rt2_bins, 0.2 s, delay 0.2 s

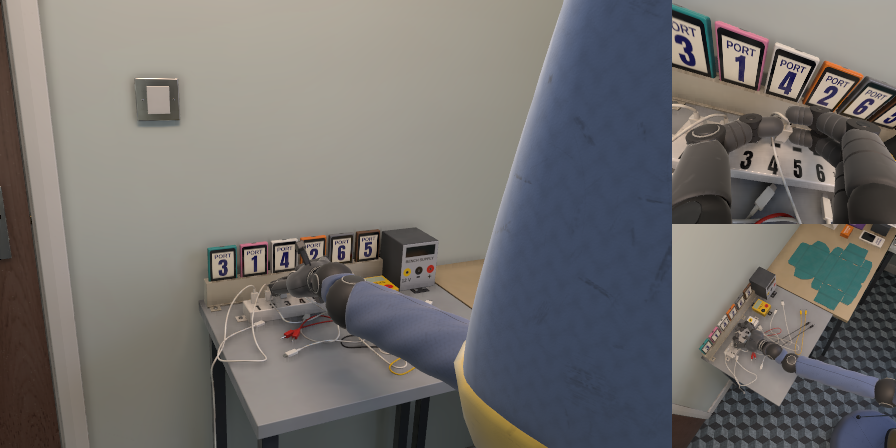R 961 -436 74, 85 -38 -35, -31 -92 25, 4, tips 0 -12 156, 15 11 159, -15 17 161. Base. Camera 48 349 602, 67 -67 -31, -69 -72 4

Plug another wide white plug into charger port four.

0 125 129 131 130 131 127 255 128 128 128 128 128 128 128 128 128 128 128 128
